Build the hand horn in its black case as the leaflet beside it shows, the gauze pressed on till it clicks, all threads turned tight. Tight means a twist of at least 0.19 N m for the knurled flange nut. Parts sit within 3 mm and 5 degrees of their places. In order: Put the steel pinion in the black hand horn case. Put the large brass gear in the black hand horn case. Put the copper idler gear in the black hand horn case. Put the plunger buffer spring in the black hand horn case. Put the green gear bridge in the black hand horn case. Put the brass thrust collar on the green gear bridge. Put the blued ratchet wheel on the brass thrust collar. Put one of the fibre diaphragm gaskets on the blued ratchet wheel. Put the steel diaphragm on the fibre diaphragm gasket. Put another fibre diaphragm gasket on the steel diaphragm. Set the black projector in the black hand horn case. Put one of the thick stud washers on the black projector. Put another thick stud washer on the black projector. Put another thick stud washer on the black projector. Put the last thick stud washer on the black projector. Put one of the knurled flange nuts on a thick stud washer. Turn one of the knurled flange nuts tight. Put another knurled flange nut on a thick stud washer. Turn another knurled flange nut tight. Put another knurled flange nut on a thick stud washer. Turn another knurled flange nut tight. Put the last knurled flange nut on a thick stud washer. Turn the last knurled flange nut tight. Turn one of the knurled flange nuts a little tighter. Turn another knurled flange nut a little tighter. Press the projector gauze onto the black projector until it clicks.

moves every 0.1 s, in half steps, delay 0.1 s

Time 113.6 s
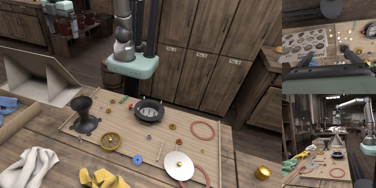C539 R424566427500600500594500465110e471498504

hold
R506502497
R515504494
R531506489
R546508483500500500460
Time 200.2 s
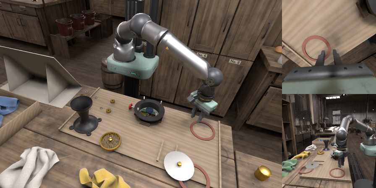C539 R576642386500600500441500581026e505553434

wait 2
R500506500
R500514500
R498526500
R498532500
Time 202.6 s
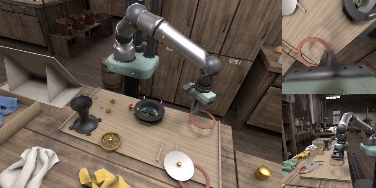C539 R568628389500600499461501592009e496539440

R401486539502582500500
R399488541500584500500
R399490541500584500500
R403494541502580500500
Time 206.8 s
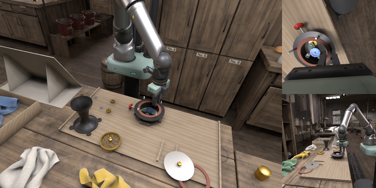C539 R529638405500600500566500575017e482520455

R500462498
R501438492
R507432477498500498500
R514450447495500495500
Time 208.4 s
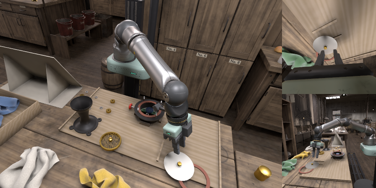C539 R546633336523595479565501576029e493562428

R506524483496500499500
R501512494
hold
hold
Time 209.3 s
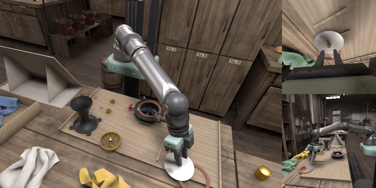C539 R548639330524594477565502576029e498573426

R502532500500500502500
R502526500
R502520500
hold
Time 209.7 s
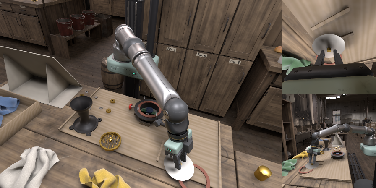C539 R548645330523595477565502576029e499576426

hold
R500500500500500500470
hold
hold
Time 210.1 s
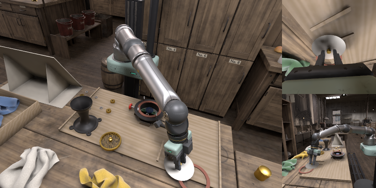C539 R548646330523595477565502576013e499576426

hold
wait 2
R500482500
R500460500
R499432504
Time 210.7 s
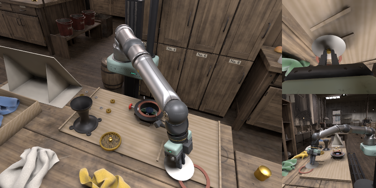C539 R548643330523595478565502576013e499575426

R496414511
R486418530500502498500
R478440554500504498500e433390528
R467464576500504498500
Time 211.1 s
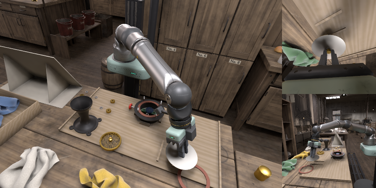C539 R547628334523594477565502576013e495562428

R463484590500504498500
R458492599500506498500
R455494606502508498500
R454494610502508498500
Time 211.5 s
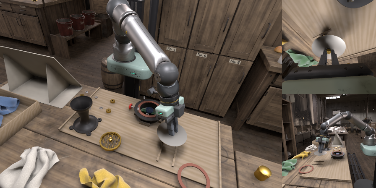C539 R539623352524594474568503573013e480537440

R454494612500508498500
R454494610500506498500
R455496608501506496500
R461504593501506496500
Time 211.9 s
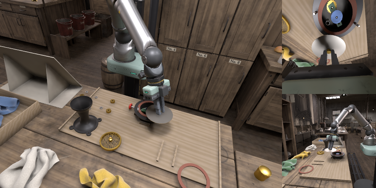C539 R529622377524593472573502568013e472519457

R469514575502506498500
R481520547
R491518522
R497512507500500500500
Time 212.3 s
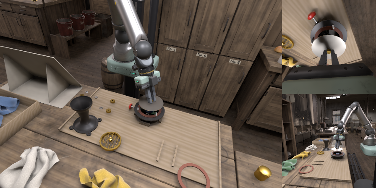C539 R521625394525593472576500565013e469511468

R500506502
hold
hold
hold
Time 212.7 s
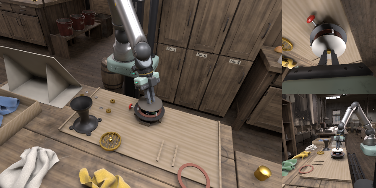C539 R521626395525593472576500565013e470512468

hold
R500502500
R500506500
R500508500
R500508500
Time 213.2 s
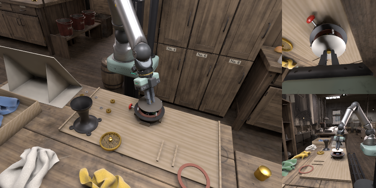C539 R521627395525593472576500565013e470512467

R500510500
R500510500
R500510500
R500510500
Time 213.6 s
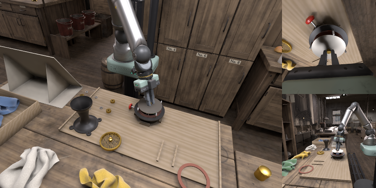C539 R521630395525593472576500565013e470513465

R500510500
R500508500
R500508500
R500510500
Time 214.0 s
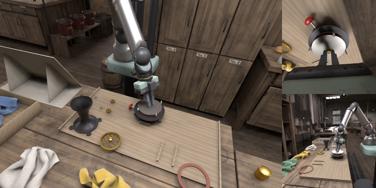C539 R521632394525593472576500565013e471514464

R500510500
R500510500
R500510500
R500510500
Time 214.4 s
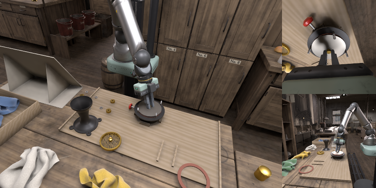C539 R521635394525593472576500565013e471515463

hold
hold
R500504502500500500510
R500504502500500500509
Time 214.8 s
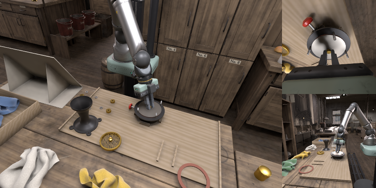C539 R521635394525593472576500565013e472515462

hold
hold
R500500500
R500490500
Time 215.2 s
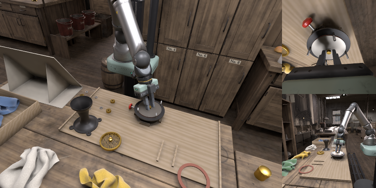C539 R521635395525593472576500565022e472515462

R500478500
R501454496498498502500
R502432490497494505500
R508436473494480511500
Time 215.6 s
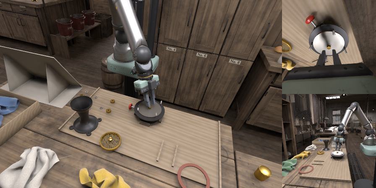C539 R522628394524593471575501566022e471513465

R517458449487462520500
R525486425480446529500e512528456
R531510408477432538505
R533524398476424544500
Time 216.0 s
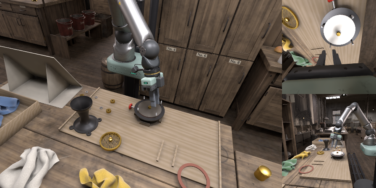C539 R526621378516593467539525588027e473517459

R535528396477424548500
R535526398479424550500
R535526398483424551500
R533526396486424553500
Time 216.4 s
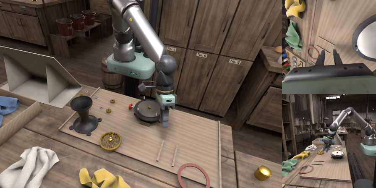C539 R534627355503591459472540587027e482533443

R533526396488426554500
R535526396490426556500
R535528398492428556500
R531532410495438549500
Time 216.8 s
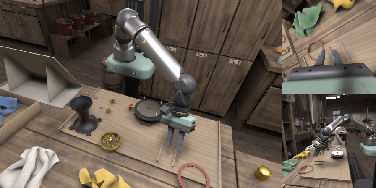C539 R542633332491587452417520552027e496556431

R526536427496450541500
R515534453496466529500
R507528477498484514500
R503516491499494504500
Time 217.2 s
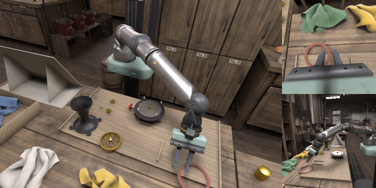C539 R545640322485584448404500528027e507575428

hold
hold
hold
hold
R500506498
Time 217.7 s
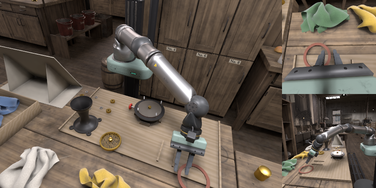C539 R545641321485584448404500528027e507575428

R500514498
R502526500
R502530500
R502528500
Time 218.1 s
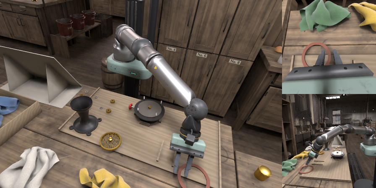C539 R546644321485584448404500527027e508577428

R500520500
hold
hold
R500502498500500500473
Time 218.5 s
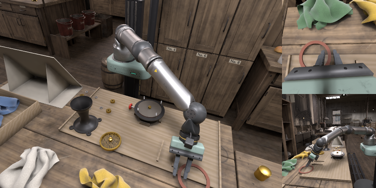C539 R546648321485584448404500528027e508579428

hold
R500502500
hold
hold
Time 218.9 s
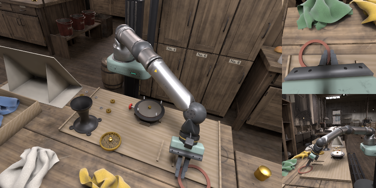C539 R546648321485584448404501528009e508580428

hold
R500484500
R498466502
R494442511
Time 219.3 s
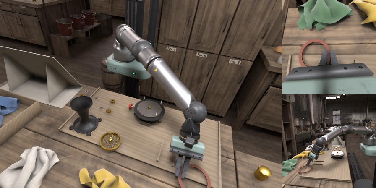C539 R545644321485584448404500528009e508577428

R487434524
R477438548500498500500e444398515
R464456572
R455470590502498500500
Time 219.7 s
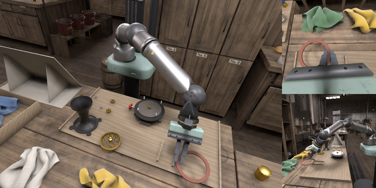C539 R540632331486583447404501527009e497555431

R450480600502496500500
R449484605
R449484605502498502500
R451484602502498502500
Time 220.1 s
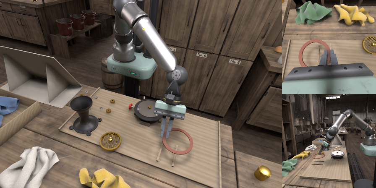C539 R531628351487583446403501525009e488537440

R449484603502496500500e463424566
R447484603e466430570
R449484603502498500500e475434577
R453484602
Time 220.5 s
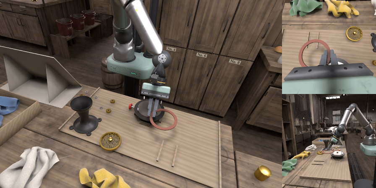C539 R519624374488584446403500522009e480519456

R452488598502498500500
R460498581500496500500
R470510559
R485516533
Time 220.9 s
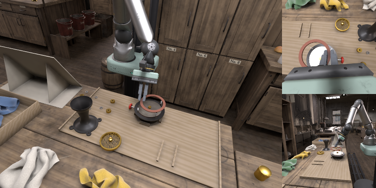C539 R508623395489583446402500520009e478507475

R494518515
hold
hold
hold
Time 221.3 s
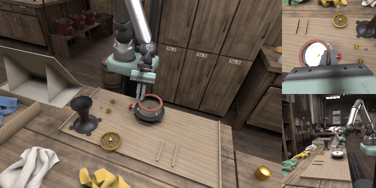C539 R508625397489584446402500520009e478507475

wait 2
R500502500
R500504502
R500506502
R500508502
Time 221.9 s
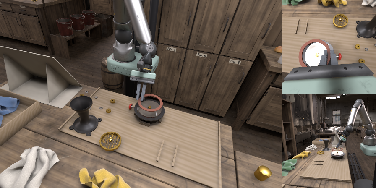C539 R508626397489584446402500520009e478507474

R500510500
R500510500
R500510500
R500510500
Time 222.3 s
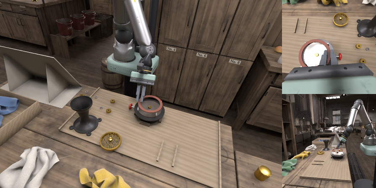C539 R508628397489584446402500520009e479508472

R500510500
R500510502
R500510502
R500510500
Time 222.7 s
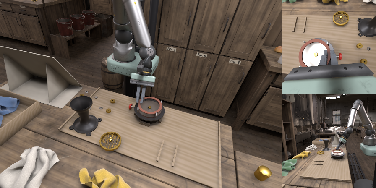C539 R508631398489584446402500520009e479509470

R500510500
R500510500
R500510500
R500510500
